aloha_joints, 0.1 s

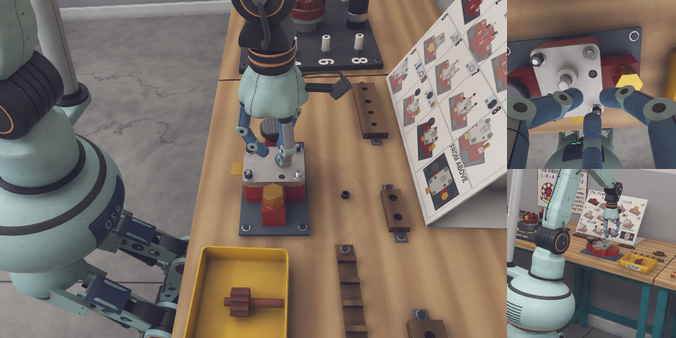R joints 3 4 110 1 55 115, 398 -23 942, 0 0 -100, -49 -87 0, 19, tips 0 -18 146, 16 8 147, -14 9 147. Torso joints 162. Base. Camera 467 -460 1359, -16 67 -72, 98 17 -7
[0.059, 0.062, 1.926, 0.018, 0.959, 2.010, 0.13, 0.000, -0.018, 0.146, 0.016, 0.008, 0.147, -0.014, 0.009, 0.147, 0.162, 0.000, 0.000, 0.000]

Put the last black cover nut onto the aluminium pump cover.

[0.039, 0.147, 1.803, 0.012, 0.999, 1.561, 0.15, 0.000, -0.018, 0.147, 0.017, 0.009, 0.147, -0.016, 0.010, 0.147, 0.162, 0.000, 0.000, 0.000]
